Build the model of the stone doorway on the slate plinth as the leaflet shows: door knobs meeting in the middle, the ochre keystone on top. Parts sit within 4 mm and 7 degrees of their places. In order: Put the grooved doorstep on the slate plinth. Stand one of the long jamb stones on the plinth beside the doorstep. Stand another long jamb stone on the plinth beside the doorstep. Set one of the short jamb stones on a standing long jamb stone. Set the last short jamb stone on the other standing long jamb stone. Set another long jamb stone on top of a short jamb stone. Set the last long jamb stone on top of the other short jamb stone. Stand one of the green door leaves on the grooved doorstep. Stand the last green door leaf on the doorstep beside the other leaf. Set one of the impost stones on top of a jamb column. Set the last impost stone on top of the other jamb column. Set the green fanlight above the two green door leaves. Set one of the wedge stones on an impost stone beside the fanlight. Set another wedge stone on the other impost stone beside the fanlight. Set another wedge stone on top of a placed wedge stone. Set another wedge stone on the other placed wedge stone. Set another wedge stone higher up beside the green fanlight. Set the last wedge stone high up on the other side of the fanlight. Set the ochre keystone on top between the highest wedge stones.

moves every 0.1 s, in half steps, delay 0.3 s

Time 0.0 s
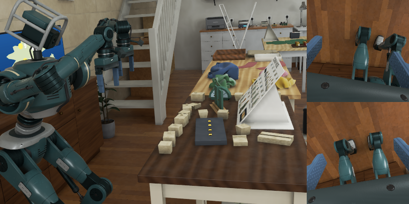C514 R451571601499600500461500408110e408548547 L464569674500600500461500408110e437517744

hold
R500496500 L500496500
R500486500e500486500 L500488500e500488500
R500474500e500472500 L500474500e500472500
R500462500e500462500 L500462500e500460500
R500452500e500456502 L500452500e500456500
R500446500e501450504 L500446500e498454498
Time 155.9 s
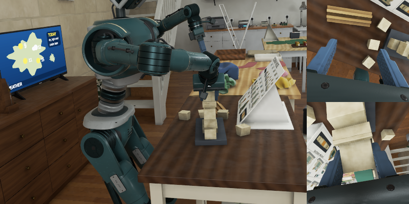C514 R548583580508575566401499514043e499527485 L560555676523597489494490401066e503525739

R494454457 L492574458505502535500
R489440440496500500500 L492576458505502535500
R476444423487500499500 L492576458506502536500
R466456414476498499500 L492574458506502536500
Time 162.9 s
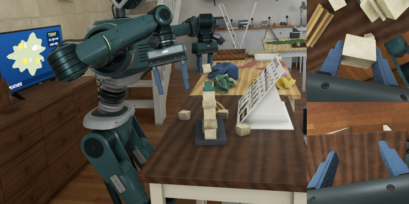C514 R511555502513597477402516512066e444525476 L553568637497600507411500454043e552523708

L500500472481534497500
L499500466481534497500
L500498461482534498500
L499498449483534500500
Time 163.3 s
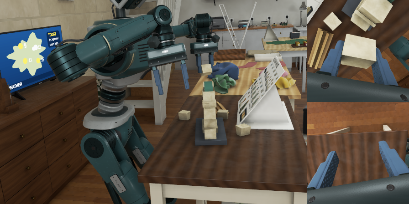C514 R511555502513597477402516512066e444525476 L554568633501600494403500477043e550525711

L497498439481532501500
L498498441487522501500
L501498452494512500500
L500500472
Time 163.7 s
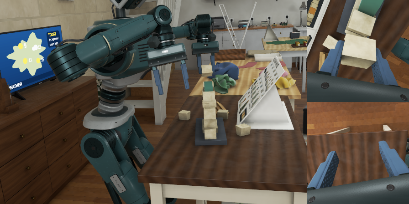C514 R511555502513597477402516512066e444525476 L554568624499598481400500502043e551527709

hold
hold
hold
hold
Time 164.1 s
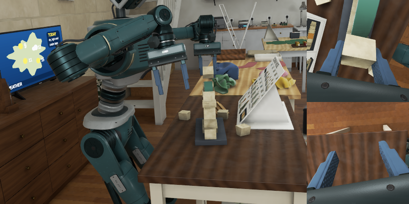C514 R511555502513597477402516512066e444525476 L554568614496597475401500514043e556529702

hold
L499510498
L499520496
L498528494
L498528494
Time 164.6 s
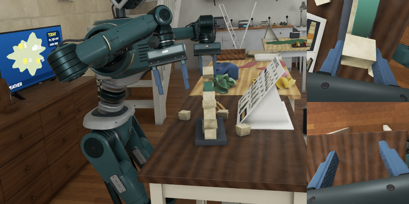C514 R511555502513597477402516512066e444525476 L553568614496597475401500513043e556529702

L499522496
L499518498
L501512497
L499510498
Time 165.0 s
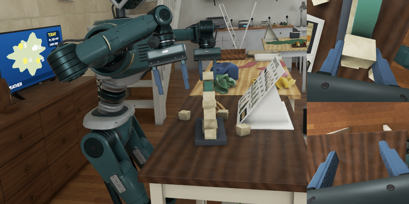C514 R511555502513597477402516512066e444525476 L553573613496597475401499514043e556531702

hold
hold
hold
L502500499500500500523
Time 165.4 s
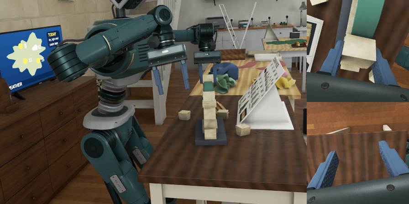C514 R511555502513597477402516512066e444525476 L553576613496597475401499514043e556533701

hold
hold
hold
hold
hold
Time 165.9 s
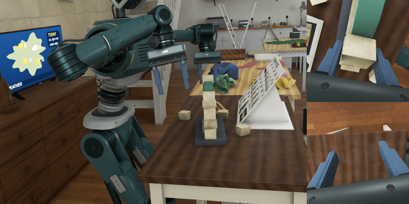C514 R511555502513597477402516512066e444525476 L553576613496597475401500513052e556533701

L499490503
L500476506
L501450514
L501426525500502500500
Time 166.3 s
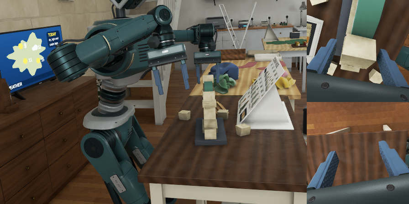C514 R511555502513597477402516512066e444525476 L553576613496597475401499514066e556533701

L492424546496504500500
L476452572492510501500
L462478590490514502500
L456492597488514503500
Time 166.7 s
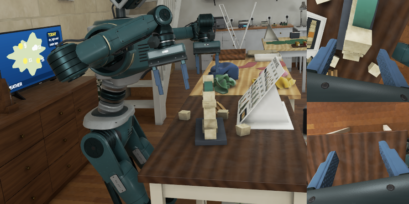C514 R511555502513597477402516512066e444525476 L553564617496597475401500514066e555529704

L457512592487516505500
L462538584487518505500
L467562569487518505500
L475584551487518505500
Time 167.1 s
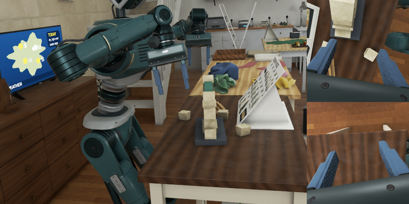C514 R511555502513597477402516512066e443525476 L546559635492594467403500523066e539527722

L482596535487516505500
L488602529487516505500
L488602524489516504500
L488602524489516504500
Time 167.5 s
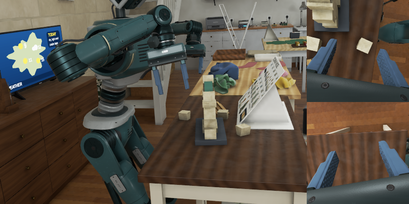C514 R511555502513597477402516512066e443525476 L539574648484590459407499536066e513526736

L490602523489514504500
L489600521490514506500
L488586520491512506500
L492562514494508502500
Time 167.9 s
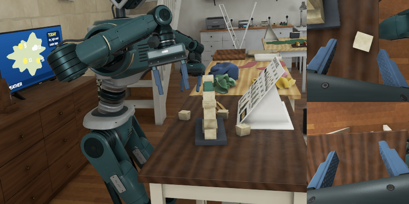C514 R511555502513597477402516512066e443525476 L536595653475585453411499546066e508525738

L497534508496506501500
L497514503
hold
hold
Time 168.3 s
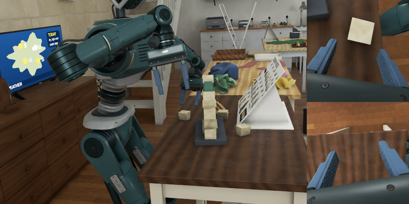C514 R511555502513597477402516512066e444525476 L534611657468581450415499553066e512529736

hold
hold
L496502491
L489508478502498499500
L482516471
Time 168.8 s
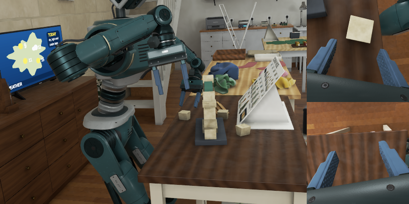C514 R511555502513597477402516512066e444525476 L534612657468580450415499553066e513529736

L481522469
L483528472
L484532476
L488528481
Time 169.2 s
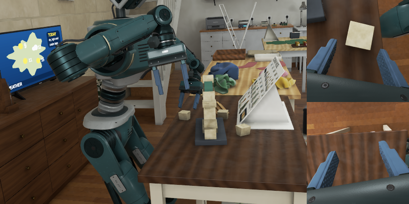C514 R511555502513597477402516512066e444525476 L532614653468581450415499553066e515531735

L490524485
hold
hold
L500500500
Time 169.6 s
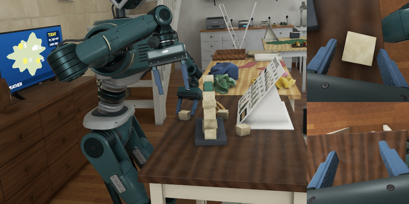C514 R511555502513597477402516512066e444525476 L529620648468581451415499553066e519536733

L500500500499500498469
L500502500e507494497
Le504496499
hold
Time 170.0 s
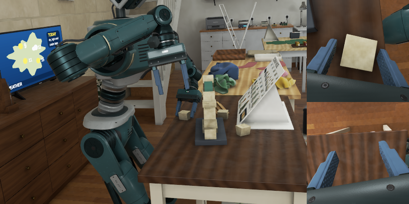C514 R511555502513597477402516512066e444525476 L528622647468581450415499553066e520537733

L498500501
hold
hold
hold
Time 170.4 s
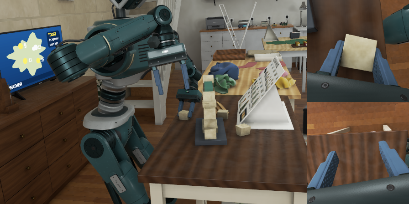C514 R511555502513597477402516512066e444525476 L528622647469581450415500553044e520536733

L502482499
L503460497
L512432491
L523410487
L534398482
L538400476501500502500
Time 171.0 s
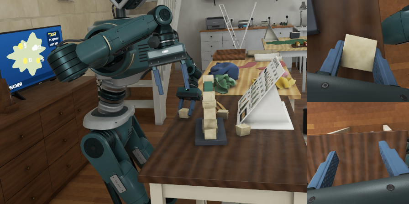C514 R511555502513597477402516512066e444525476 L528618647469581450415500553043e519535734

L538400472504498499500
L537402468507496497500
L531406464516492492500
L526414462523488487500e568490465
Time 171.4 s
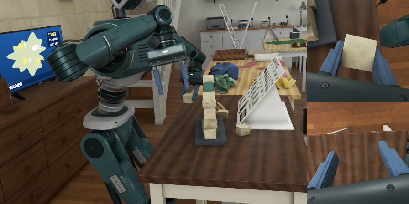C514 R511555502513597477402516512066e444525476 L535598643469581451415500552043e518531734

L520430462528486485500e578488457
L512442465530484484500e585482443
L508452465531484486500e588480433
L505456468531484486500
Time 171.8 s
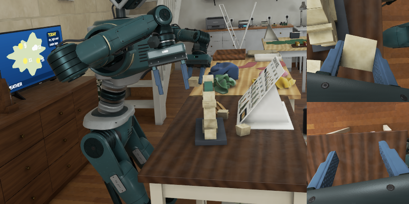C514 R511555502513596477402516512066e444525476 L542579636477588459412499548043e528531730

L503460469530484488500
L504462471532482488500
L503464469532482489500
L501466465533484491500
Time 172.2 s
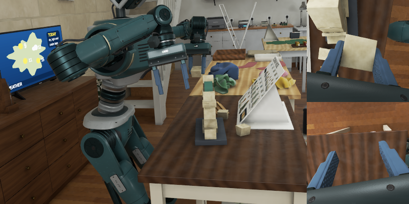C514 R511555502513596477402516512066e444524476 L544567629491597478407500538043e546526716

L500468457534484493500e541438385
L501472448534484493500e525420383
R500500500 L505482429529486493500e509414374
L507496414526488494500e497424366
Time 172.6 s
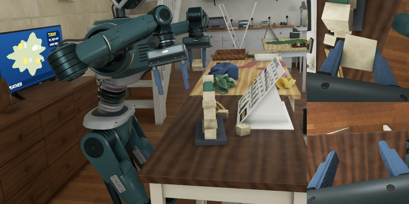C514 R511555502513596477402516512066e444524476 L544560623501600502403500526043e559517695

L511518403518492497500e493454372
L512534399e494490386
L513544401
L512544405
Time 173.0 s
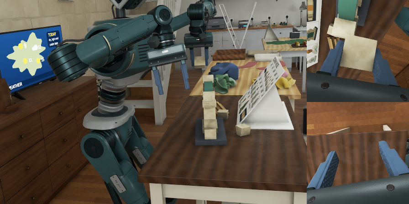C514 R511555502513596477402516512066e444525476 L545556609504597525401500515043e562500668

L511536425
L507526448
L503514475
hold
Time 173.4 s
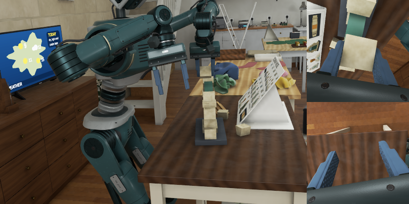C514 R511555502513596477402516512066e444525476 L548564588504596529401501513043e561502646

hold
L500498500
L500500500
L501510502
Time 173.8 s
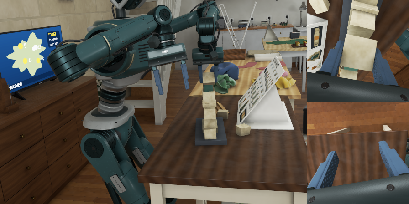C514 R511555502513597477402516512066e444525476 L549567581505596528401501514043e560504640

L500522504
L500528506
L500528506501498502500
L500524506
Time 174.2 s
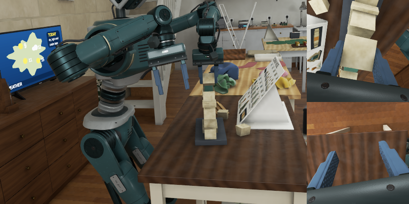C514 R511555502513597477402516512066e444525476 L549569582505596528401501514043e560505640

L501518504500500500500
L501512502e500500500
L501510502e500498500
hold
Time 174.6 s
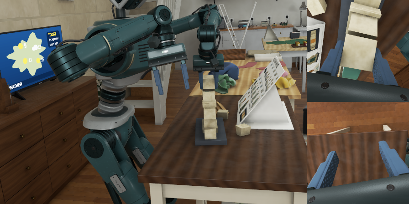C514 R511555502513597477402516512066e444525476 L549574583504596528401500513043e561508640

hold
hold
L500500500500500500523
hold
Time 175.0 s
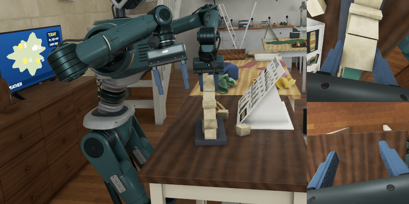C514 R511555502513597477402516512066e444524476 L549576583504596528401500514043e561508640

hold
hold
hold
hold
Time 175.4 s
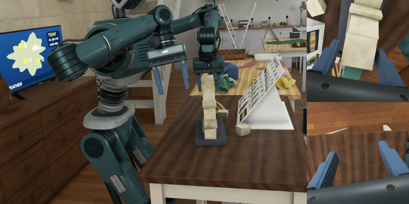C514 R511555502513597477402516512066e444525476 L549576583504596528401500514062e561508640

L499492496
L497476493
L499452487
L503426480
L525424486500494500500
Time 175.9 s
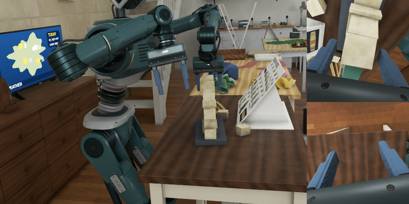C514 R511555502513597477402516512066e444525476 L549575583504596528401500514066e561508640

L559450503498486501500
L587482520498480501500e508498531
L596506527497478499500e510506531
L587534524497478499500e512520525
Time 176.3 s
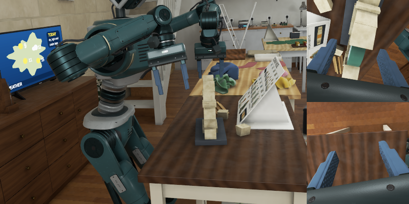C514 R511555502513597477402516512066e444524476 L552561580503596528401500511066e559503639

L565568518497478499500e515540518
L546592512497476499500e516550509
L529602508497476499500e514554508
L522606506497478499500e510554505
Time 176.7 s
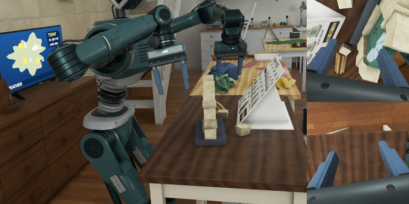C514 R511555502513597477402516512066e444525476 L571564585499597526400500495066e561504645

L521606505497480499500e507556497
L521602505497480499500e505554496
L519602505497480499500
L517588504497482499500
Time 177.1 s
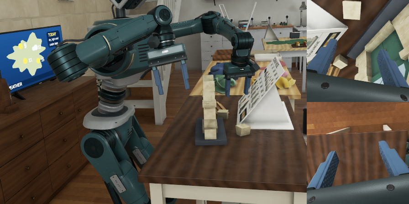C514 R511555502513597477402516512066e444525476 L577586587495597524402500478066e564516646

L512564502497488499500
L509534501497494499500
L503514501
hold
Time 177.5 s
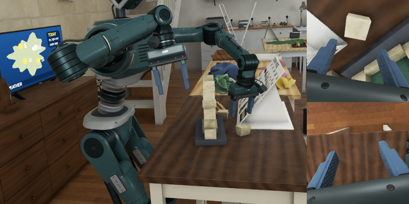C514 R511555502513597477402516512066e444525476 L581605588492597522406500465066e565528645

hold
hold
L503516492
L506532487501498497500
L505546490
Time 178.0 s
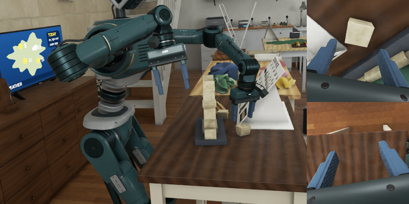C514 R511555502513597477402516512066e444525476 L582609588492598521407500464066e565531645

L503548497
L501544502
L500536504e497516493
L500522504
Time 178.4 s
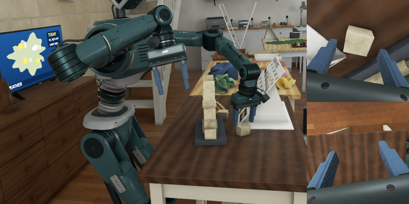C514 R511555502513597477402516512066e444525476 L583614586493598521407502463066e564534641

hold
hold
L498498501500500500469
L500500500
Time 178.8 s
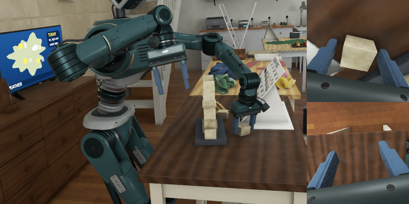C514 R511555502513597477402516512066e444525476 L582622586493598521407502463066e563538640

hold
hold
hold
hold
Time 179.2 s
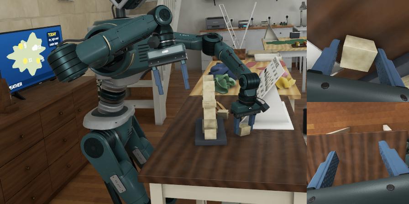C514 R511555502513597477402516512066e444525476 L583622587493598521407502463053e563538640

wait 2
L498484501500500500490
L498464501498502501500
L497434503496506500500
L491412506490512497500
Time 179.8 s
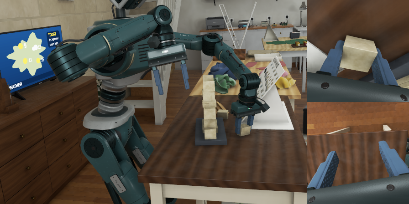C514 R511555502513597477402516512066e444525476 L582622587493598521407502463043e563538640

Re500500500 L488400507488516496500e514432552
L485398510486518497500e509432555
L484396508484518498500e504436554
L484396508484518498500e500444554
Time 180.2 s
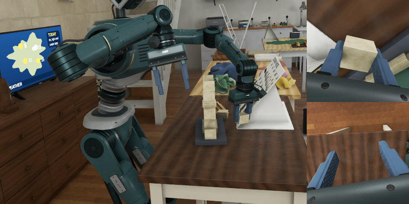C514 R511555502513597477402516512066e444525476 L581607587496599516405501469043e565531646

L484396508484520498500e496450555
L481400512484520498500e493456554
L475402514482520498500e490456556
L467406519483520500500
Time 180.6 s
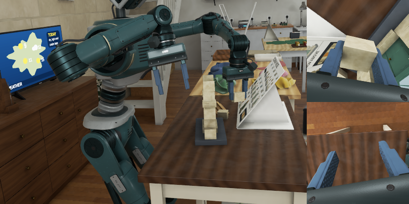C514 R511555502513597477402516512066e444525476 L578585589500600505402501482043e566517658

L449430533481522501500
L432458546481522501500
L421480555484520502500
L422492552486518501500e478506580
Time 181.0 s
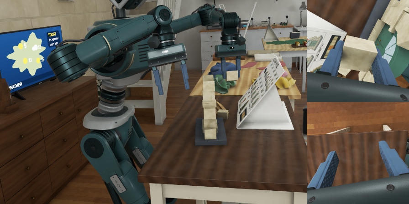C514 R511555502513597477402516512066e444525476 L572565593501600492400500497043e564508670

L437500542488514503500e479506562
L459502527493510503500
L479502512
hold
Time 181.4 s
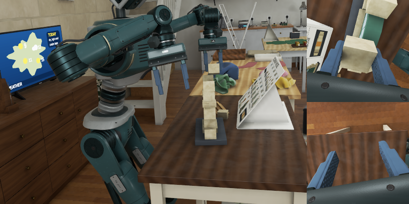C514 R511555502513597477402516512066e444525476 L556562603499598480401501511043e560508688

L500500500
hold
L500502500
L501512502
L501522502
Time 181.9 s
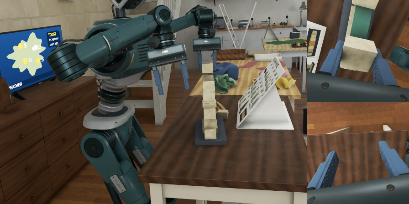C514 R511555502513597477402516512066e444525476 L552562606496598478401500514043e558509693

L503528501498498501500
L500528500
L500522500
L500518500
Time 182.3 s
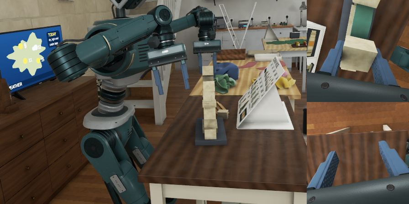C514 R511555502513597477402516512066e444525476 L552565606496598478401500514043e558510693

L500512500
L500510500
hold
hold
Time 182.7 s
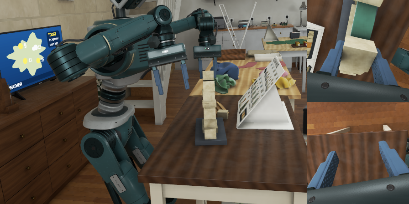C514 R511555502513597477402516512066e444525476 L552570606496597478401499513043e559513694

hold
L500500500500500500523
hold
hold
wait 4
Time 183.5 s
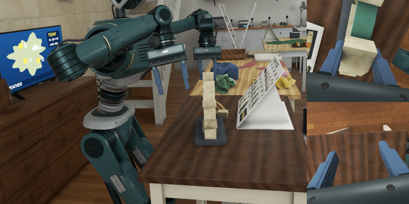C514 R511555502513597477402516512066e444525476 L552570606496597477401499513043e559514694

hold
L501492504
L502476506
L503454514
